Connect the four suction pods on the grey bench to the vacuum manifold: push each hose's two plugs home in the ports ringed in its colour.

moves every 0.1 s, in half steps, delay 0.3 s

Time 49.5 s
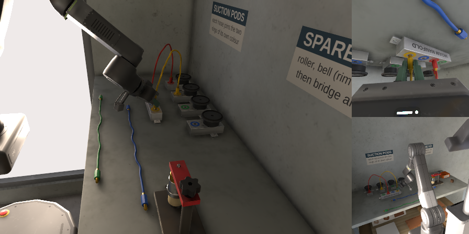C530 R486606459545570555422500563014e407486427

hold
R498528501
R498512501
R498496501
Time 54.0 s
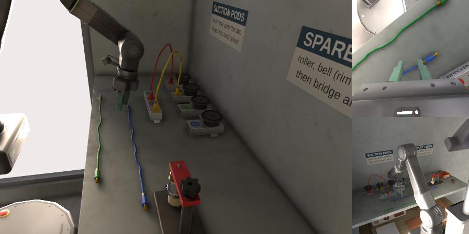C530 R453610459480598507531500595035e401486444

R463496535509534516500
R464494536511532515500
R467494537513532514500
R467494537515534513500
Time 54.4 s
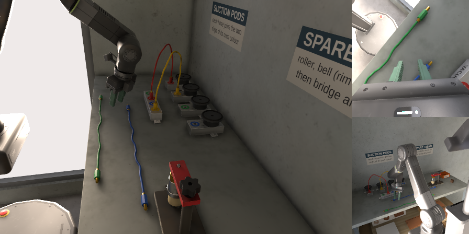C530 R446610466471594519554500584035e401486444

R465492538515534513500
R465492538515534513500
R465492538516534510500
R467490537518534509500
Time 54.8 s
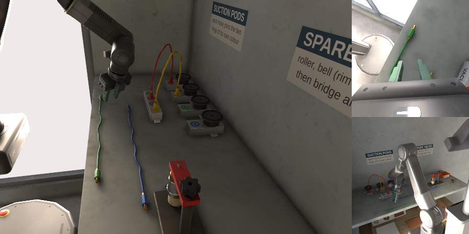C530 R438609475468588535573500568035e399484443

R467490539517534508500
R467490539517534508500
R468490537518530505500
R472490530515526504500
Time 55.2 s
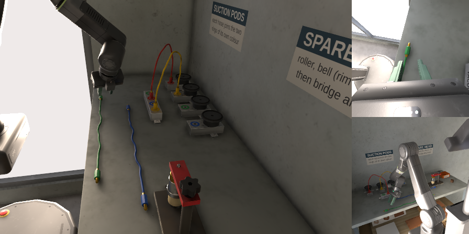C530 R431607483472580553588500547035e396482442

R482494519510516502500
hold
hold
hold
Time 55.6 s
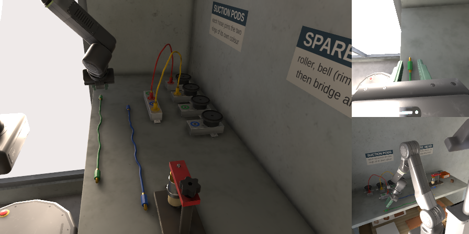C530 R425606491482572567597500526035e392480441

hold
hold
R497528499500500500494
R497558499501500502500
R499562498
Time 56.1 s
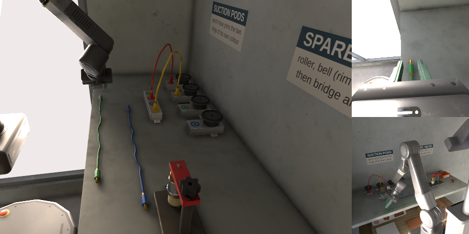C530 R424605492484571569597500523035e392480441

R499546498
R497524499
hold
hold
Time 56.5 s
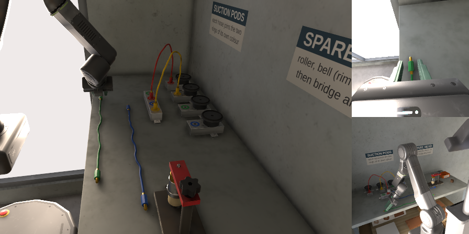C530 R424615492483571569597501523029e400485444

R499498498500500500471
hold
hold
hold
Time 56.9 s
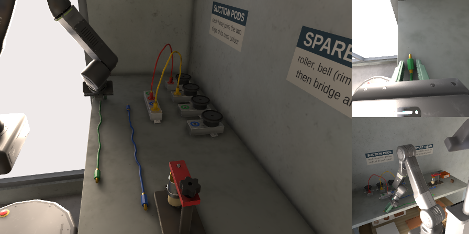C530 R424618492483571569597500523029e403487445

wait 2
R499472498497498499500
R502450499492494497500
R505454497484486494500
R512474497477480493500
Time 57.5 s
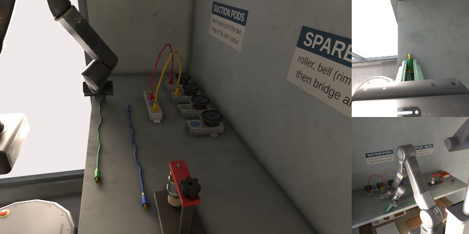C530 R424618492483571569597501523014e403487445

R518488496473478490500
R518494496473478488500
R518496496474478488500
R516496497474478486500
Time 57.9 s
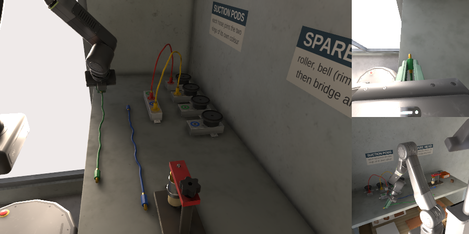C530 R426609491479580557594500534014e393481445

R516496497474478486500
R515496495475478485500
R517496494476478482500
R517496494476478482500
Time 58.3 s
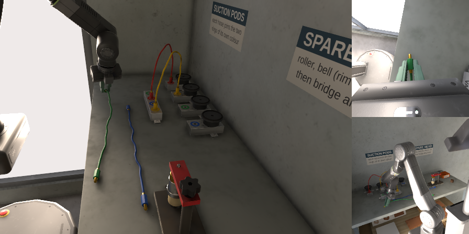C530 R430609491479591536587500549014e390481449

R515494495478478481500
R515494495478476481500
R515494495479476479500
R515494495479478479500
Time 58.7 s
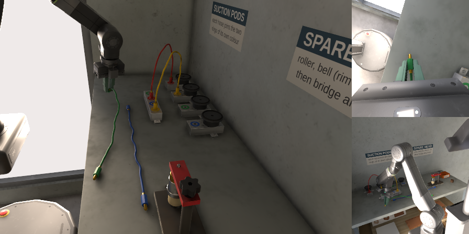C530 R434608490487598516578500563014e387481454

R518492496481478478500
R518492496483478477500
R522492496483476477500
R529490500485476476500
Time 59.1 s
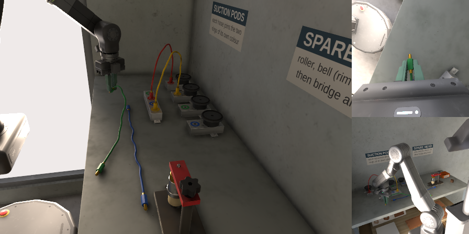C530 R438607489500600499565500576014e383481457

R534492502486476475500
R537492503488476475500
R541490503488476475500
R544490504489474476500
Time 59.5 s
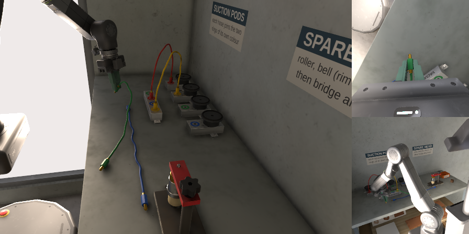C530 R444605489519598489551500586014e381481460

R549490506491474476500
R552490507492476473500
R553490509494476472500
R555488510495474474500
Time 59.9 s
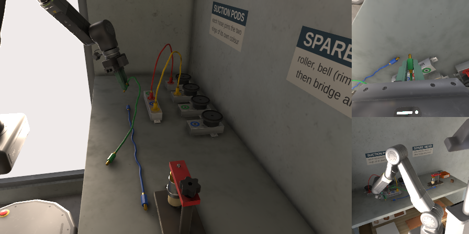C530 R453604491538591486534500594014e381482462

R558488511496472473500
R559488513497474475500
R554488512500476476500
R549490510501478478500
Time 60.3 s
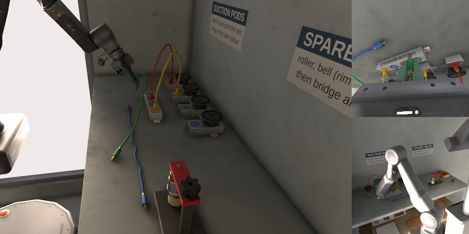C530 R465602493557581490516500599014e385484463

R527494505500486487500
R507496501500494496500
hold
hold
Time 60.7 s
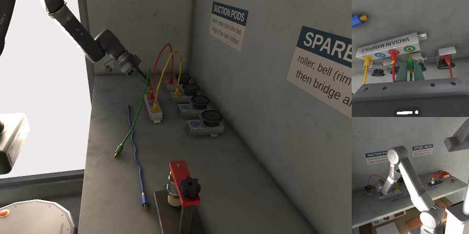C530 R476600496570571500499500600014e393487460

hold
hold
R499496498
R500496496
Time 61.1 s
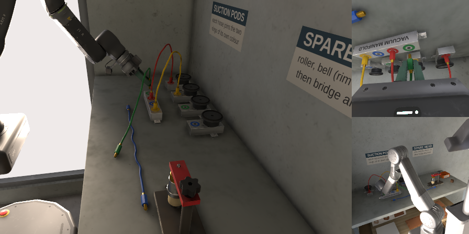C530 R477600496571570501498500600014e394487459

hold
hold
R497498499
hold
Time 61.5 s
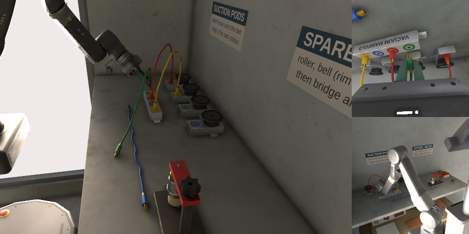C530 R477600496571570501498500600014e394487459

R497506499
R497518499
R497526499
R498524496
R498520496
